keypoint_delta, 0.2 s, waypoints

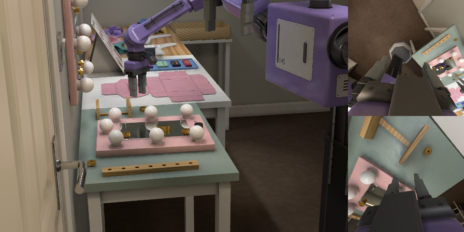R -146 555 2008, 0 100 -1, 56 1 83, 43. L 121 208 1299, 0 100 0, -73 0 68, 94. Base. Camera 662, -1 31 95, 100 2 0

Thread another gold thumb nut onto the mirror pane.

R507510579520500493483499509 L500500500 B500500500
